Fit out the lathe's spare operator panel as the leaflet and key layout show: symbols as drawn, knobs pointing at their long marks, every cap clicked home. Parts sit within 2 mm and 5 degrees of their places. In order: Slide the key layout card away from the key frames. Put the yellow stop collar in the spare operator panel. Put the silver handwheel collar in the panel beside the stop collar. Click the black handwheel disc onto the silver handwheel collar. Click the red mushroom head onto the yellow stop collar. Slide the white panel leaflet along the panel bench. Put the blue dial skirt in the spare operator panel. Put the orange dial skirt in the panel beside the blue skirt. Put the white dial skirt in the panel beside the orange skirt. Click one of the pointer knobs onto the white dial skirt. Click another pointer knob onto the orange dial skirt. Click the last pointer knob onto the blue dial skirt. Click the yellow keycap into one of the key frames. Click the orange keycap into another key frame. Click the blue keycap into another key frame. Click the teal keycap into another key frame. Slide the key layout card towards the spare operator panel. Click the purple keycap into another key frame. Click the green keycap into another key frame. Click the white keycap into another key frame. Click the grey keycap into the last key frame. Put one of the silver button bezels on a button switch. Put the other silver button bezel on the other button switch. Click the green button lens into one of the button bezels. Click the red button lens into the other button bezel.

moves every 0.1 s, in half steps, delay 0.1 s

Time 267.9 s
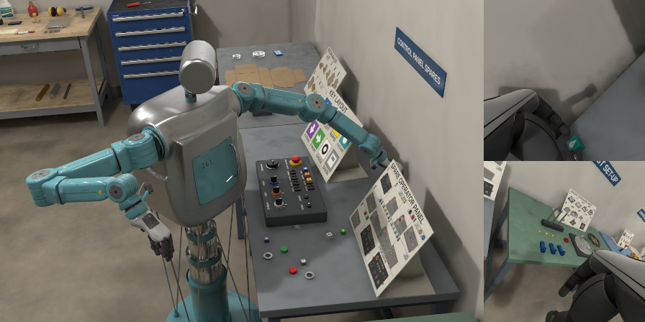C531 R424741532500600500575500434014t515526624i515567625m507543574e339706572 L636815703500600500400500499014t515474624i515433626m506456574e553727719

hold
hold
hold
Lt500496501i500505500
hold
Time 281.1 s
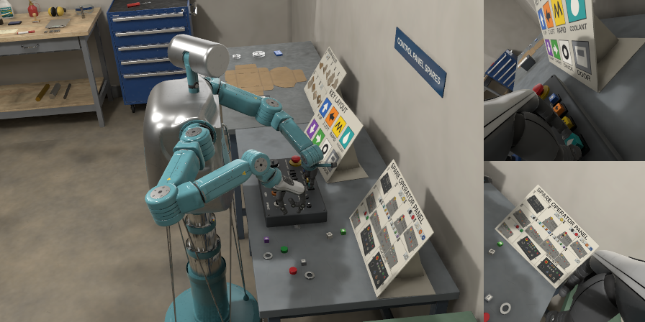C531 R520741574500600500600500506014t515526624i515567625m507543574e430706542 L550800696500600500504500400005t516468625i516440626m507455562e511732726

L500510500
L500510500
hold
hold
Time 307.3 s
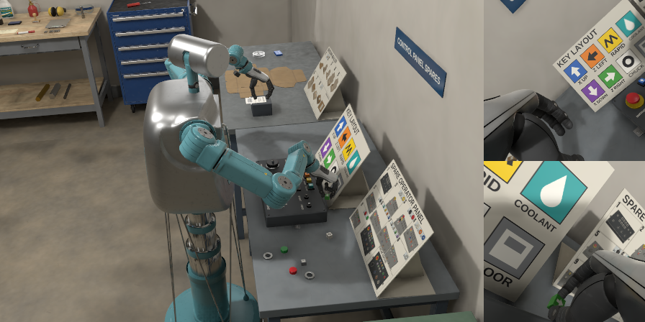C531 R561794669500600500596500473005t515533624i515561625m507545564e511743606 L506741785500600500400500494038t515480624i524427626m506426625e414709806

R450494601500496502500
R448502600500488500500
R444510600500480500500e492496574
R445516598500474500500e496486567
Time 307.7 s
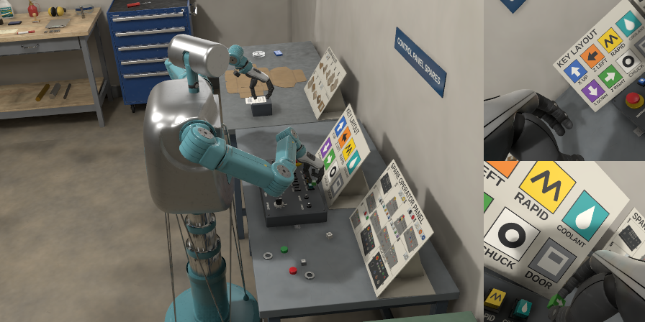C531 R551792690500600500597500475005t515533624i515561625m507545563e511744624 L506741785500600500400500494038t515480624i524427626m506426625e414709806

R449520588500472500500e492490558
R452522577500472500500e486500548
R459520564502472500500e481510536
R467518551502476500500e481512526
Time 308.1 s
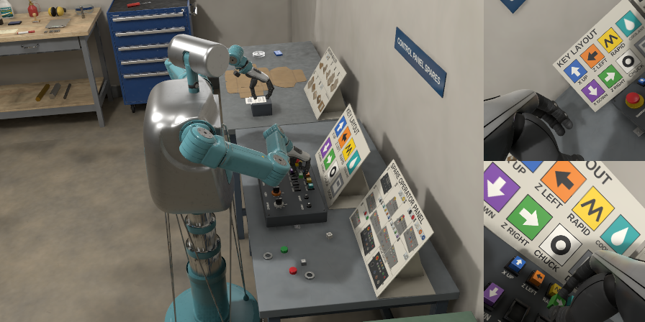C531 R540796708500600499600500494005t515533624i515561625m507545563e509743637 L506741785500600500400500494038t515480624i524427626m506426625e414709806

R477512534502484500500e487508517
Re494504507
R500502502500498500500
R500500500
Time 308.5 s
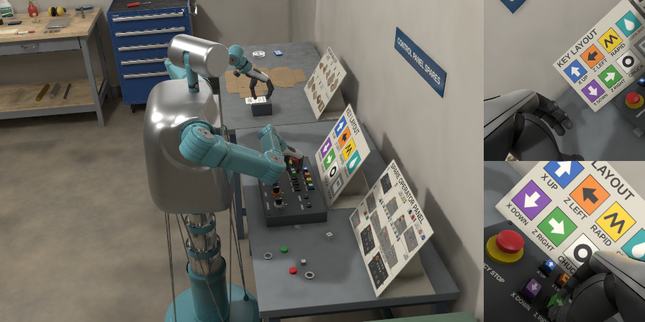C531 R535799716500600500600500506005t515533624i515561625m507545563e506744641 L506741785500600500400500494038t515480624i524427626m506426625e414709806

R500500500
hold
R500502498
R501506496
R500510498
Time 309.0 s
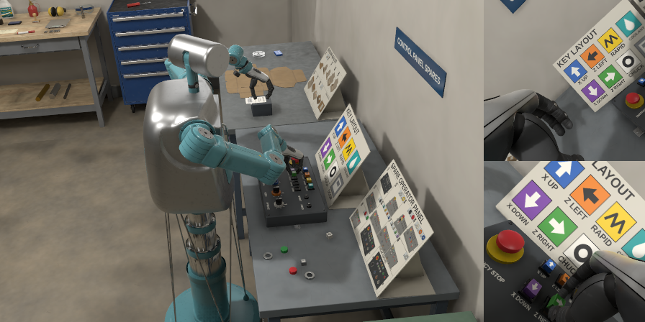C531 R535799716500600500600500506005t515533624i515561625m507545563e506744641 L506741785500600500400500494038t515480624i524427626m506426625e414709806

R500510500
R500510500
R500512500
R500512500
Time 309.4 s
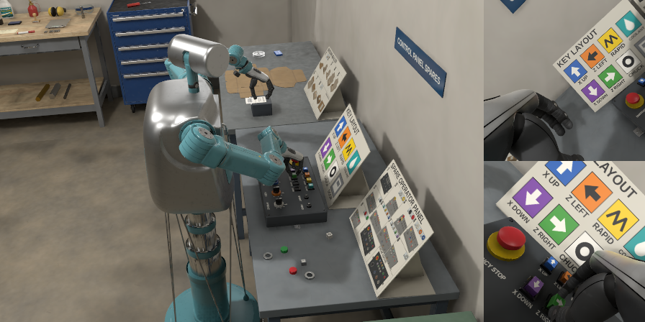C531 R535801716500600500600500506005t515533624i515561625m507545563e505745641 L506741785500600500400500494038t515480624i524427626m506426625e414709806

R498510500
hold
hold
R500502500t501505499i501495499
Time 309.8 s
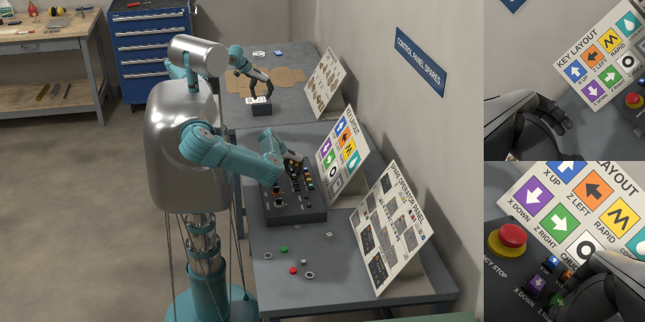C531 R535802716500600500600500506005t515533624i515561625m507545563e505746641 L506741785500600500400500494038t515480624i524427626m506426625e414709806

R500498500t500502500i500498500
Rt500499500i500501500
R500498500t500499500i500501500
R500484500t500498500i500502500
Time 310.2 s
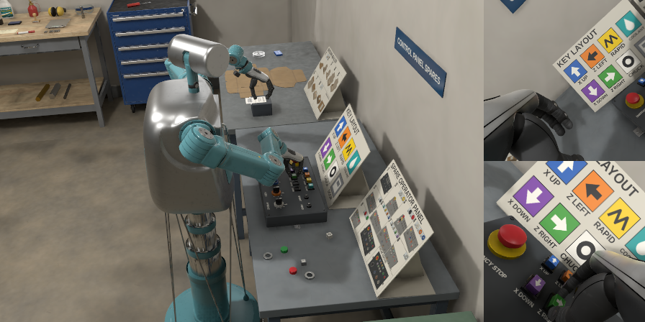C531 R535802716500600500600500506007t515532624i515563625m507545563e505746641 L506741785500600500400500494038t515480624i524427626m506426625e414709806

R500466498t500498500i500502500
R503460486500498500500t500497500i500503500
R510464469500494500500t500497500m500498503
R519474439500488500500t500497500m500499503e530490427
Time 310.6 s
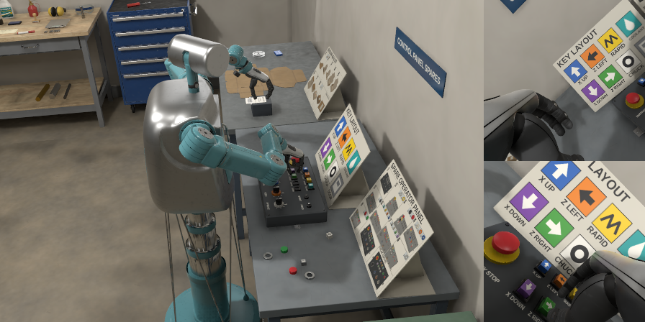C531 R535795714500600500600500507011t515529624i515566625m507545563e507744639 L506741785500600500400500494038t515480624i524427626m506426625e414709806

R527484410500486500500m500498508e531490399
R532492395500486500500i500501500m500501505e525492383
R533500391500488502500m500500503e513492382
R533506391500488502500m500500502e502488383
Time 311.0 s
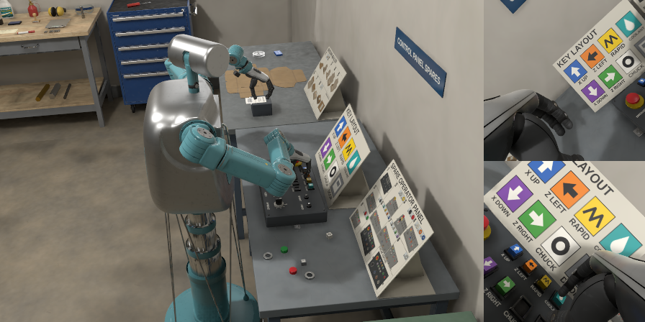C531 R541792695500600500599500517014t515527624i515567625m507544570e513743620 L506741785500600500400500494038t515480624i524427626m506426625e414709806

R533510391500488500500m500499503e494484385
R533514391500490500500m500500502e484482389
R534516389500490502500m500500502e477480395
R533520391500490502500e473478403
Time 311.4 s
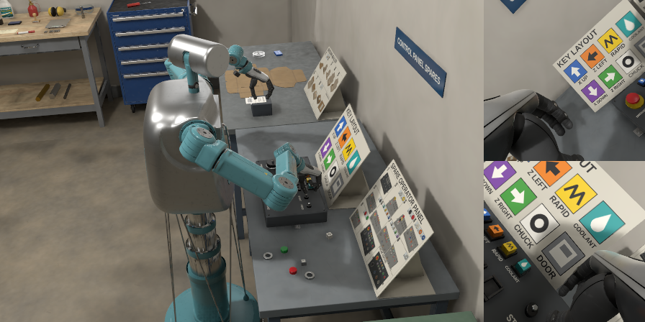C531 R548795672500600500597500525013t515527624i515568625m507543573e512740596 L506741785500600500400500494038t515480624i524427626m506426625e414709806

R531524392500488500500e467478409
R530530394500488500500e464480419
R532532397500490500500e465480432
R527536408500490500500e470484447
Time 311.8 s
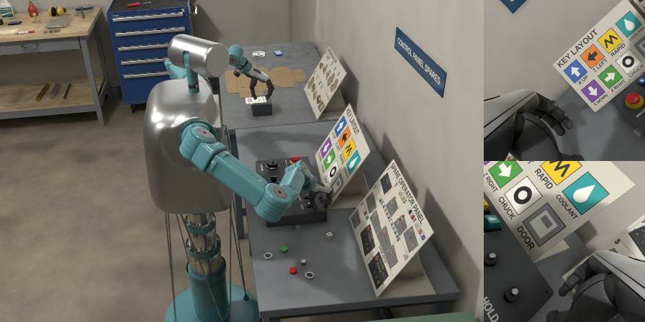C531 R555800650500600500595500533013t515527624i515568625m507543574e505735577 L506741785500600500400500494038t515480624i524427626m506426625e414709806

R524534421500490500500e475486461
R517534440500492500500e482492475
R513530458500492500500
R506520477
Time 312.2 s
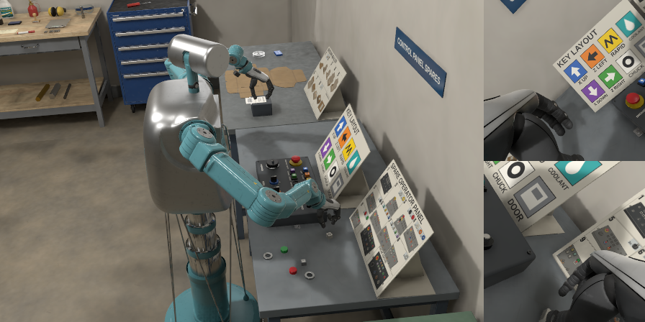C531 R559807635500600500592500539013t515527624i515568625m507543574e500732568 L506741785500600500400500494038t515480624i524427626m506426625e414709806

hold
hold
hold
R501512502
R501524502
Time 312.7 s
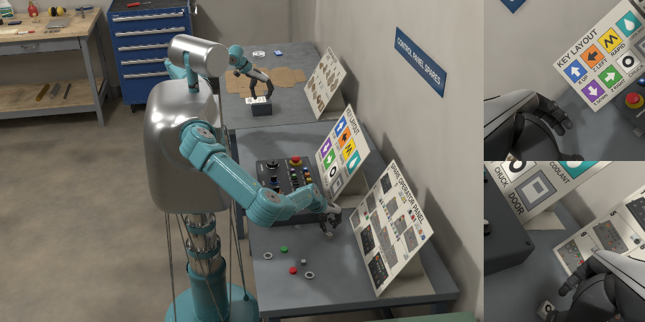C531 R560809633500600500592500540013t515527624i515568625m507543574e499732568 L506741785500600500400500494038t515480624i524427626m506426625e414709806

R501528502
R502524500500502498500
R500522500
R500516500
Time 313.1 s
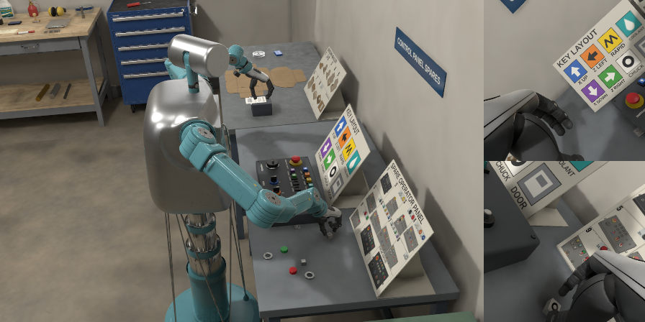C531 R560814633500600500592500540013t515527624i515568625m507543574e499735569 L506741785500600500400500494038t515480624i524427626m506426625e414709806

R500508500
hold
hold
Rt500503500i500497500
Rt500505500i500495500
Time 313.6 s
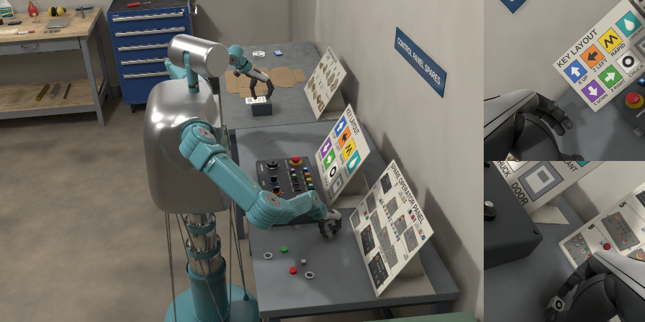C531 R560816633500600500592499540013t515527624i515568625m507543574e499736570 L506741785500600500400500494038t515480624i524427626m506426625e414709806

Ri500495500
Rt500504500i500495500
Rt500504500i500495500
Rt500500499i500498500
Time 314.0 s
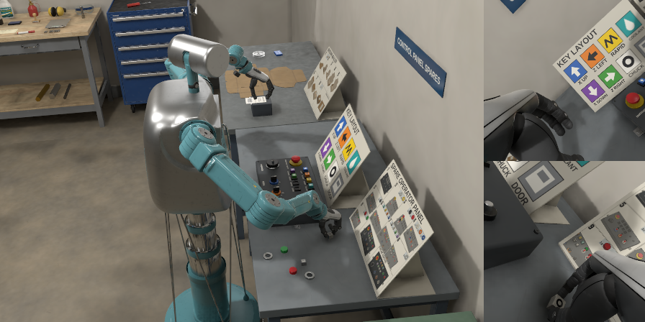C531 R560816633500600500592499540007t515531624i515563626m507543574e499736570 L506741785500600500400500494038t515480624i524427626m506426625e414709806

Rt501504498i501495498
Rt501508498i502492497m500500497
R500498500
R500484502i501494498m500500497
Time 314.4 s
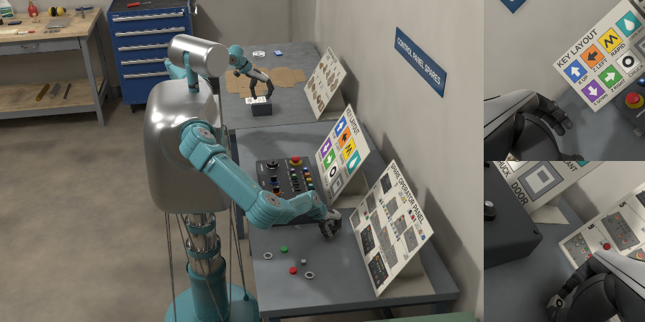C531 R560816633500600500592499539005t515532624i516561625m507543573e499736570 L506741785500600500400500494038t515480624i524427626m506426625e414709806

R499468506500502500500i500494498m500500497
R493452521500506500500m500500497
R486444540500510500500m500500497
R480440565500510500500e523494522
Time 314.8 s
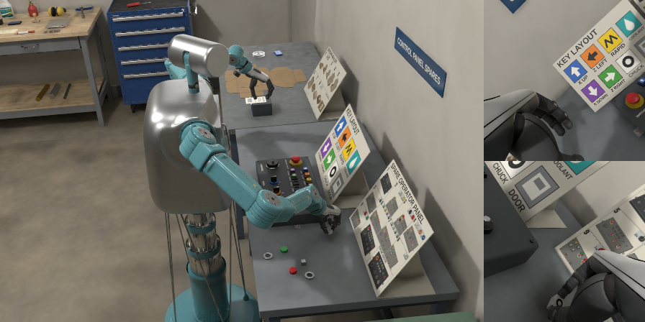C531 R559810635500600500593500538005t515532624i516561625m507543569e499735569 L506741785500600500400500494038t515480624i524427626m506426625e414709806

R472444586500512502500i501493498m500500497e532502539
R467450599500512502500e537512557
R466458603500512500500m500500497e538518571
R466468605500512500500e537520583
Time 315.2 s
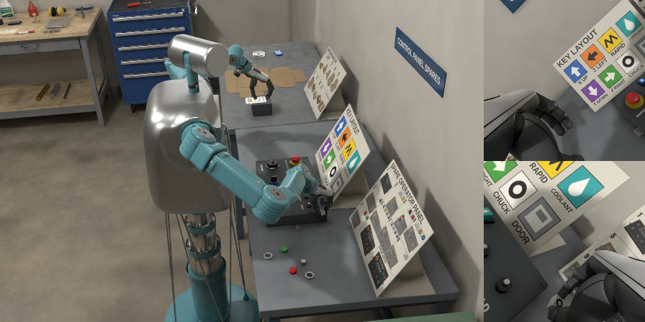C531 R554798651500600500595500530005t515532624i515561625m507543566e504735576 L506741785500600500400500494038t515480624i524427626m506426625e414709806

R465474609500512500500e534522595
R464484611500512500500m500501499e528524604
R464490611500512500500e520524610
R463500608500512500500e509522613
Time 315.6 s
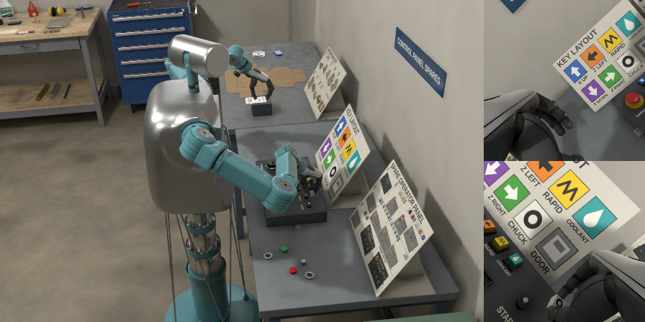C531 R547793674500600501598500521005t515532624i515561625m507544564e511740595 L506741785500600500400500494038t515480624i524427626m506426625e414710806

R464508604498512500500e500520615
R468516595500512500500e492518607
R473520584500512500500
R478524563500510500500
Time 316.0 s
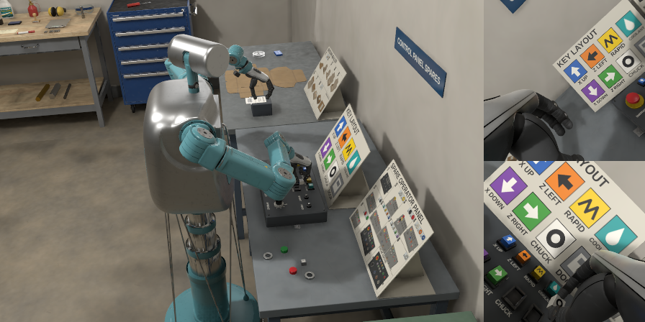C531 R539794695500600500599500512005t515532624i515561625m507544563e512744618 L506741785500600500400500494038t515480624i524427626m506426625e414709806

R483524545500508498500
R492516523
R498506508
hold
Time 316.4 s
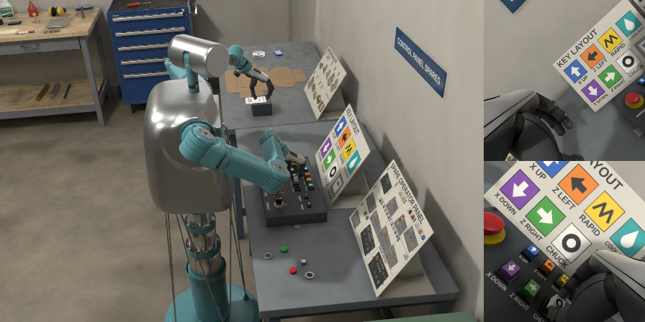C531 R536798705500600500600500506005t515532624i515561625m507544563e508747630 L506741785500600500400500494038t515480624i524427626m506426625e414709806

hold
R498502500500502500500
R497506497
R499510498500502500500
R500512498
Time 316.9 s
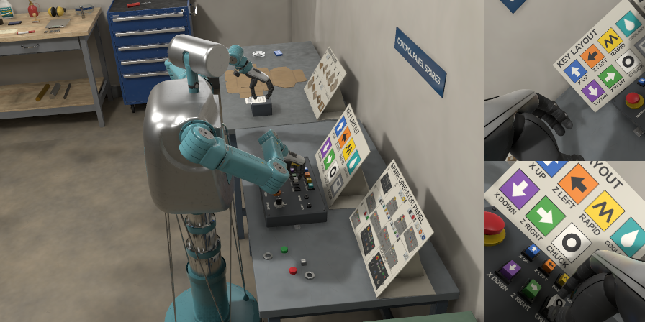C531 R536799705500600500600500505005t515532624i515561625m507544563e508747630 L506741785500600500400500494038t515480624i524427626m506426625e414709806

R500512500
R500512502
R500510500
R500508500
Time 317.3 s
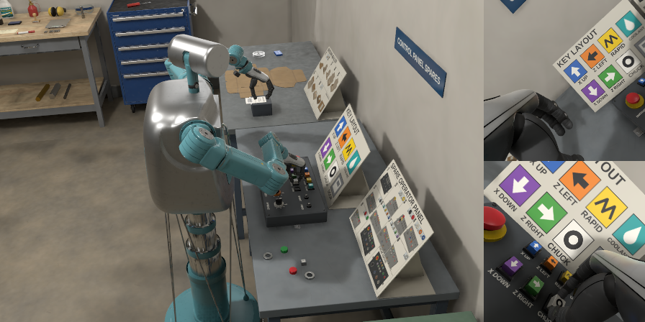C531 R536801705500600500600500505005t515532624i515561625m507544563e507748630 L506741785500600500400500494038t515480624i524427626m506426625e414709806

R500508500
hold
hold
R500502500t500505499i501495499
R500500500t500502500i500498500
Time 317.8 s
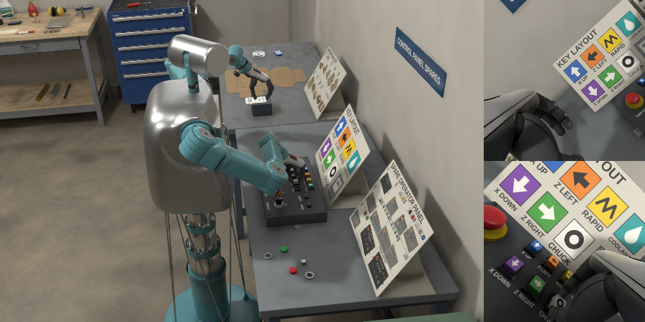C531 R536802705501600500600499505005t515532624i515561625m507544563e507748630 L506741785500600500400500494038t515480624i524427626m506426625e414709806

R500500500t500499500i500501500
R500498500t500499500
R500484498t500498500i500502500
R501466496500498500500t500497500i500502500
R499454487502486500500t500496500i500503500e521478472
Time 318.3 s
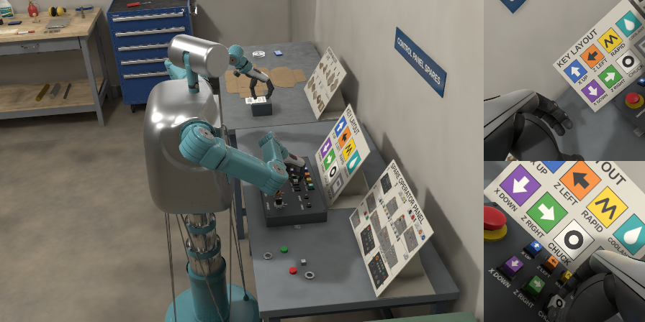C531 R536801705500600500600500505008t515531625i515563625m507544563e507748630 L506741785500600500400500494038t515480624i524427626m506426625e414709806

R499452473500474500500i500503500m500501503e527472449
R499452454500466500500m500499504e529472425
R497456437500462502500m499500506e523472407
R496462423500460502500i500501500m499500503e514470392
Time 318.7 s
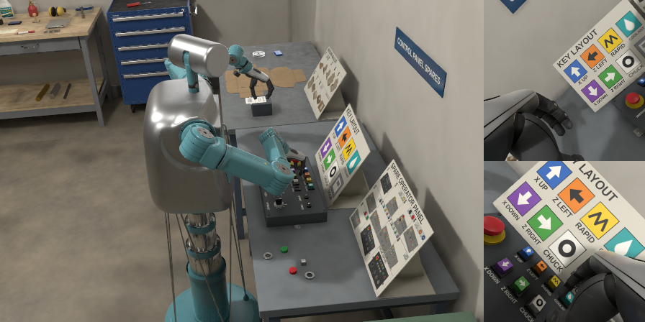C531 R535791700501600501598499521013t515527625i515566625m507544566e512743621 L506741785500600500400500494038t515480624i524427626m506426625e414709806

R496466415500460500500m500500502e504466384
R496472408500462500500m500500502e495464379
R495478404500462502500
R496486398500462502500m500500502
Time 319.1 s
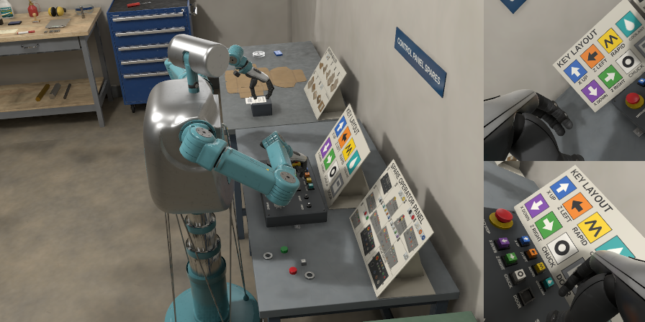C531 R535784683501600501588499547014t515527625i515567625m507544569e514736597 L506741785500600500400500494038t515480624i524427626m506426625e414709806

R497492394500460502500m500500502
R496500392500460502500m500500502
R494508391500462500500m500500502e438446394
R496514392500462500500m500500502
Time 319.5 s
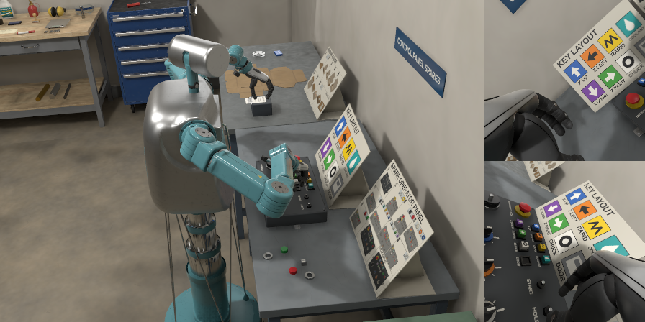C531 R534782661500600500571500570014t515527625i515568625m506544572e505728571 L506741785500600500400500494038t515480624i524427626m506426625e414710806

R496520392500462502500
R496524400500466502500m500500501
R498526409500468500500
R498528417500470500500
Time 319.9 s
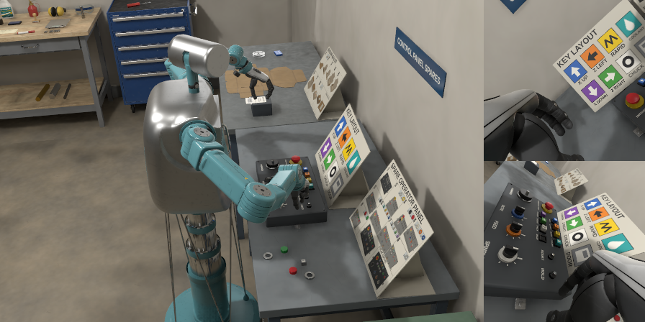C531 R533785639500600501550500586014t515527625i515568625m506544574e491718555 L506741785500600500400500494038t515480624i524427626m506426625e414710806

R498530423500472500500
R496534427500472500500
R496538427498472500500
R496542425498470500500
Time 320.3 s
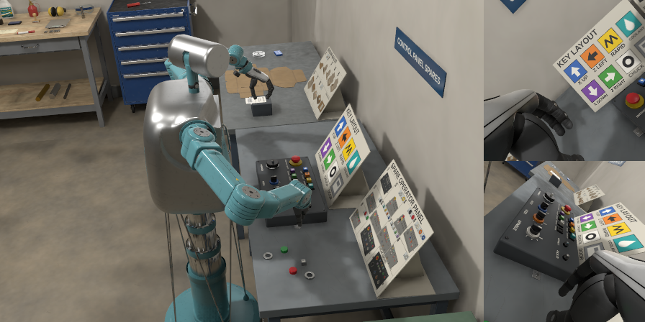C531 R532792622500600501532499595014t515527625i515568625m507544574e483715549 L506741785500600500400500494038t515480624i524427626m506426625e414710806

R496546425500468502500
R497550429500466500500
R497550437500466500500
R498544450500468500500
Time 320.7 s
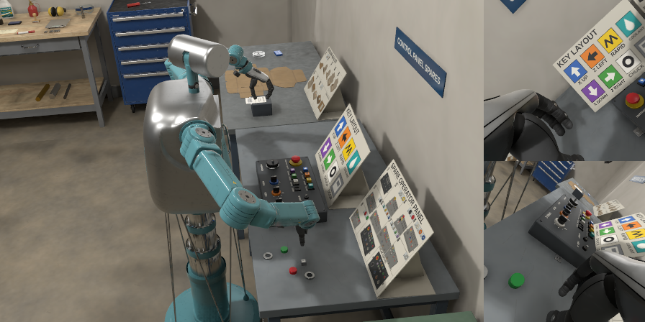C531 R531801607500600501510499599014t515527625i515568625m507544574e481718549 L506741785500600500400500494038t515480624i524427626m506426625e414710806

R498536465498472500500
R500522482498482500500
hold
R500502500500498500500
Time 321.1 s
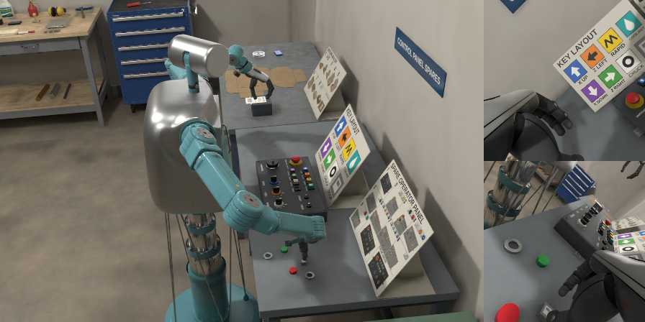C531 R531808599500600501491499600014t515527625i515568625m507544574e483722551 L506741785500600500400500494038t515480624i524427626m506426625e414710806

hold
hold
hold
R500510500498500500500
R500522500
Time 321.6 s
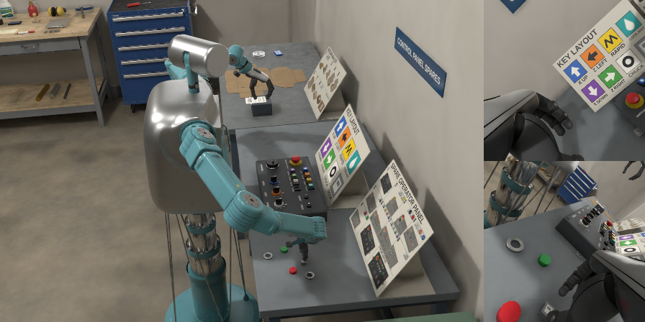C531 R531809599500600501490499600014t515527625i515568625m507544574e483722551 L506741785500600500400500494038t515480624i524427626m506426625e414710806

R500530500e510508509
R502528499
R502522500
R500516500
